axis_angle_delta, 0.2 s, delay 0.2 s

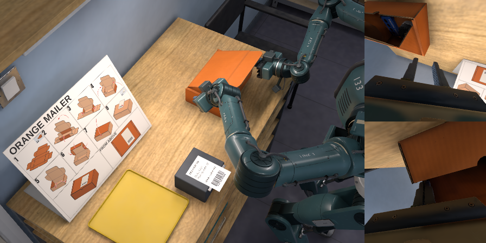R 499 -111 92, 97 -4 -23, 5 100 7, 2. L 534 154 140, 56 -40 -73, 32 91 -25, 36. Base. Camera 160 909 1143, 30 -51 -81, -86 -51 0

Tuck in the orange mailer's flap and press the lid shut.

right position: 0.0 0.0 -0.1; rotation: 0.61 0.59 -0.53 0.2; gripper: 0.0
left position: 5.0 -4.0 0.0; rotation: -0.34 0.51 -0.79 16.6; gripper: 7.8
base: 0.0 0.0 0.0
